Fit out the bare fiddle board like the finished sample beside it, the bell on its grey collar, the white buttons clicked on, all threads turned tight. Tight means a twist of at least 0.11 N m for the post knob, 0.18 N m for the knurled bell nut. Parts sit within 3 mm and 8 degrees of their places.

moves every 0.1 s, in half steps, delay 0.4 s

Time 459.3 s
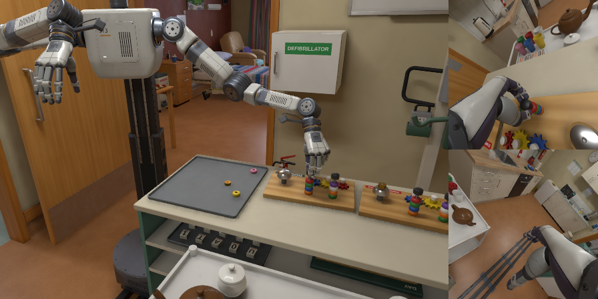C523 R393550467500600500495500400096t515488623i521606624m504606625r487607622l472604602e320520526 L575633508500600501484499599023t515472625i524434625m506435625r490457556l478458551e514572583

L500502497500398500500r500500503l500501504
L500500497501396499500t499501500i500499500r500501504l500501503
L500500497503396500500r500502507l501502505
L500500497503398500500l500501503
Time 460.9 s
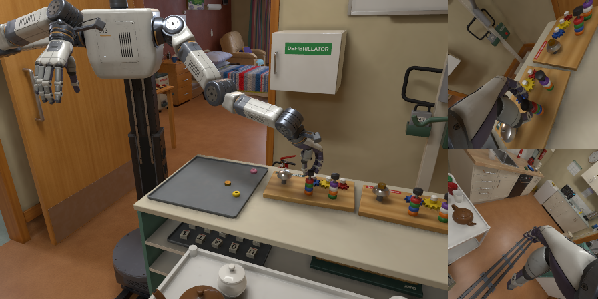C523 R393550468500600500495500400096t515488623i521606624m504606625r487607622l472604602e320520526 L575632508500600500416500445029t515475625i524431625m506431626r490459566l479460559e497571554

Lt501489497i499504499m500506498r500500497l501499498
Lt501486496i499506498m499507497
Lr500500497l501500497
L499500501500512500500r500500497l500500497
L500500500500544500500r500500497
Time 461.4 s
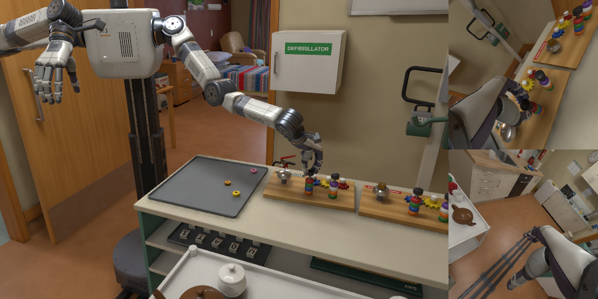C523 R393550468500600500495500400096t515488623i521606624m504606625r487607622l472604602e320520526 L575632508500600500416500446022t515472625i524435625m507435626r490460566l479461559e497571554

L499500501500574500500m500507498r500500497l500500498
L500500503499592501500t500488497r500500497l501499498
L500500503499600501500e505550595
L501500501500604500500r500499497l500499498
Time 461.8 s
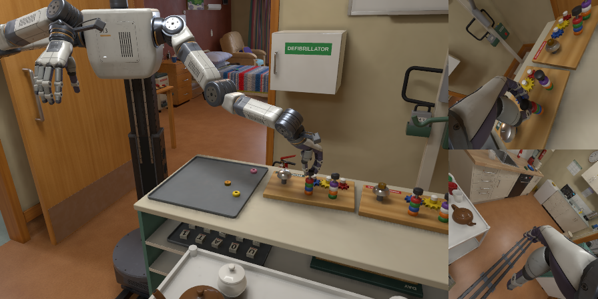C523 R393550467500600500495500400096t515488623i521606624m504606625r487607622l472604602e320520526 L575633508500600500415500448020t515470624i524436625m506435625r490460563l479461556e496572555

L501500501499604499500
L500500503497604500500
L500502503499604501500t499488497r499499499l500499498
L501502501499602501500
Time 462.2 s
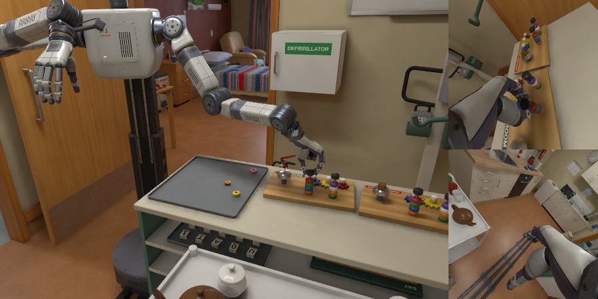C523 R393550468500600500495500400096t515488623i521606624m504606625r487607622l472604602e320520526 L575633508499600500400499504020t516470624i524435625m506435625r490460559l479460554e494584571

L501502501499600501500
L501502501499598501500r500498499
L500502500500596503500
L500500500497572503500
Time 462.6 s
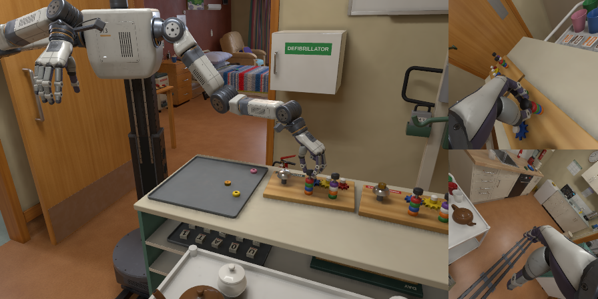C523 R393550468500600500495500400096t515488623i521606624m504606625r487607622l472604602e320520526 L575633508500600501429500570019t516469624i524435625m506435626r490459557l479459552e503584586

L500500500499536501500
L500500500500510500500
Lt498490497i499504499m501506498
Lt498491497
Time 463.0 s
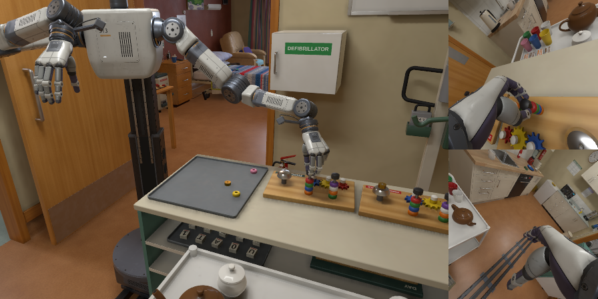C523 R393550468500600500495500400096t515488623i521606624m504606625r487607622l472604602e320520526 L575633508501600501489499599019t516470624i524436625m506435626r490457556l478458551e514573584

Lt498492498m500505498
Lt499492498
Li499503499
L501502501
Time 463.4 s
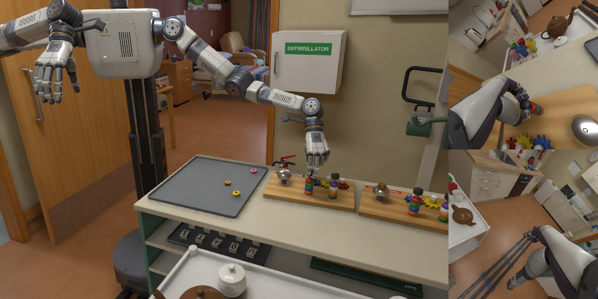C523 R393550468500600500495500400096t515488623i521606624m504606625r487607622l472604602e320520526 L575633508500600500505500600020t515470624i524436625m506435626r490457556l478458551e516568580

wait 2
L501502501500494500500t500493499m500504499
L500502500500484500500t500498500i500501500m500501500
L500502500501454501500t500501500i500499500m500499500e472546534
L499502501501424501500t500503500i500496500m500497500
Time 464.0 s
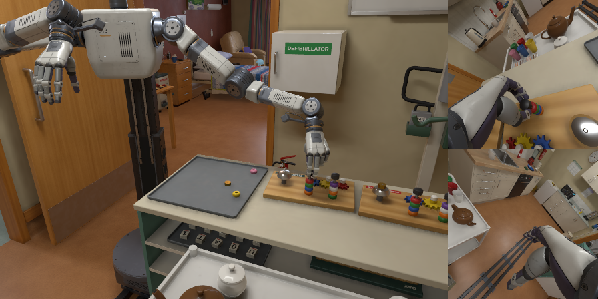C523 R393550468500600500495500400096t515488623i521606624m504606625r487607622l472604602e320520526 L575633508500600500505500600020t514470624i524436625m506435625r490457556l478458551e516568579

L499504501500406500500t500504500m500497500e446566537
L500502500499402499500
L500500497500400500500i500499500
L500498497500398500500i500501500r500501501l500501501
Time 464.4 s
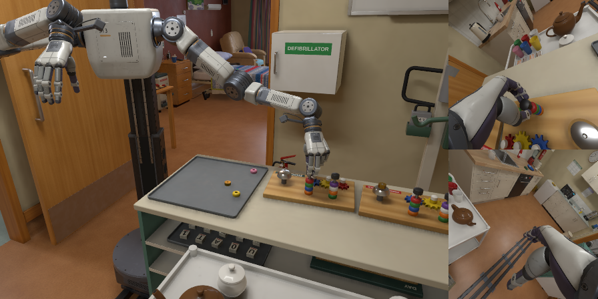C523 R393550468500600500495500400096t515488623i521606624m504606625r487607622l472604602e320520526 L575633508500600500491500600022t514471625i524435625m506434626r490457556l478458551e514572583

L500498497501396499500i500501500r500501502
L500500497501398499500i499500500l501503503
L498500496501396499500i500499500r500501502
L500500497503398500500r500503503l501501505
